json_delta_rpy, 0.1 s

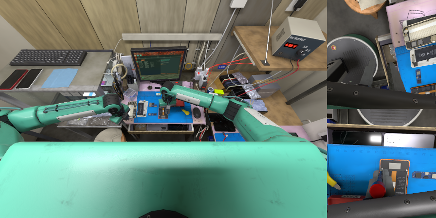R 496 -29 65, -22 -3 -97, -22 98 1, 6. L 394 238 134, 0 0 -100, 91 -42 0, 26. Base. Head 0 60. Camera 120 1 766, 50 0 -87, 0 -100 0

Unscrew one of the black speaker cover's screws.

{"right": {"position": {"x": -0.5, "y": 1.0, "z": 0.0}, "rotation": {"roll": -0.5, "pitch": -0.3, "yaw": 12.3}, "grip": 0.00}}
